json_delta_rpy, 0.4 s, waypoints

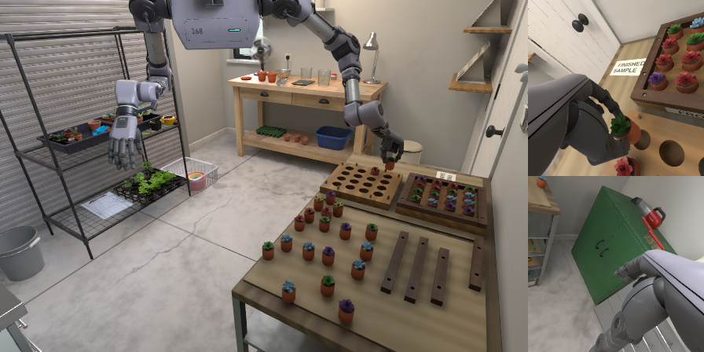R 259 -290 214, 0 0 -100, 100 0 0, 96, tips 15 -12 123, 26 105 124, 5 106 125, -16 106 122, -40 102 103. L 139 636 110, 0 0 -100, 25 -97 0, 16, tips 14 -25 124, 22 -68 125, 5 -45 63, -12 -43 56, -28 -40 51. Base. Camera 1202 89 622, -88 4 -46, 6 100 -2

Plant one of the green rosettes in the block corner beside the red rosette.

{"right": {"position": {"x": 0.0, "y": -0.5, "z": 0.5}, "rotation": {"roll": 0.3, "pitch": -0.1, "yaw": 0.0}}, "left": {"position": {"x": -0.2, "y": 1.4, "z": -24.7}, "rotation": {"roll": -0.2, "pitch": 0.3, "yaw": 0.4}, "grip": 0.01, "thumb": {"thumb_x": 1.4, "thumb_y": -9.1, "thumb_z": -2.0}, "index": {"index_x": -0.9, "index_y": 9.4, "index_z": -2.3}, "middle": {"middle_x": 0.0, "middle_y": 1.0, "middle_z": 1.2}, "ring": {"ring_x": 0.2, "ring_y": -0.1, "ring_z": 0.0}, "little": {"little_x": 0.2, "little_y": -0.1, "little_z": -0.1}}, "base": {"forward": -0.1, "left": 0.2, "turn_left": 0.0}}
